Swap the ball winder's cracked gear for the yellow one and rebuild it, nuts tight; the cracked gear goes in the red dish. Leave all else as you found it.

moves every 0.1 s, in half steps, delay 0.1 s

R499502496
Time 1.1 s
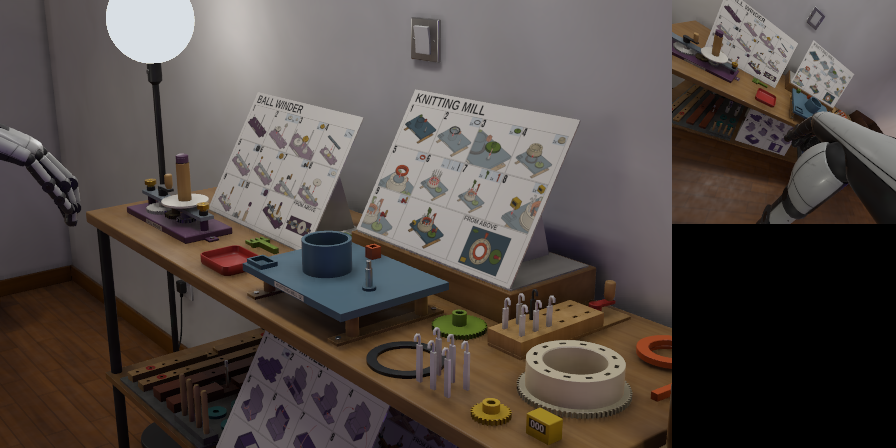C517 R367612637501600500595499531136t521485675i530648677m506649678r482650673l460647646e253497656

B503498502
B511494507
B521489514
B531484520
B540479526
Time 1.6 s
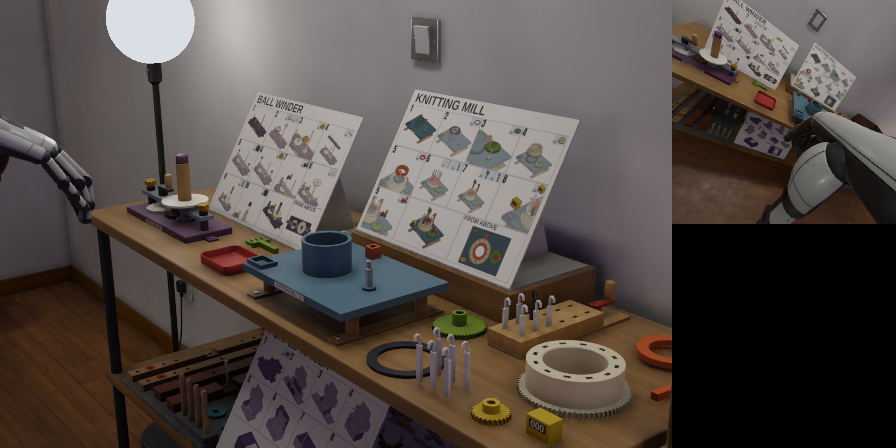C517 R377612640501600500594499534136t521484675i530648677m506649678r482650673l460647646e263497655

B547476530
B553473534
B555471536
B557471538
B558472538
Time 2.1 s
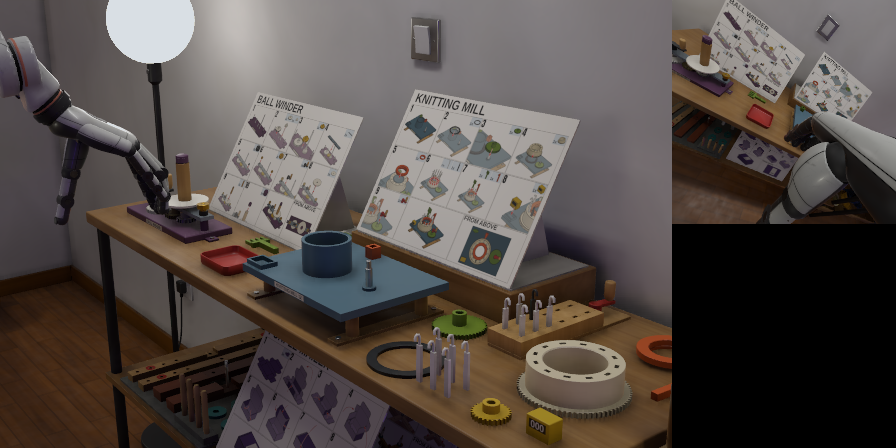C517 R410612654500600500589500546136t521484675i530648677m506649678r482650673l460647646e295497654

B555473536
B550475532
B542478527
B534482523
B524488517
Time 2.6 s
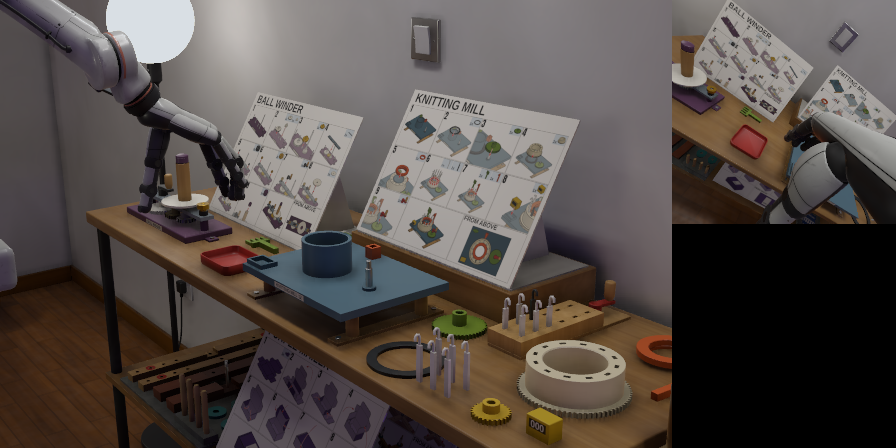C517 R437612670500600500583500556136t521484675i530648677m506649678r482650673l460647646e323497657

B514493509
hold
hold
hold
hold
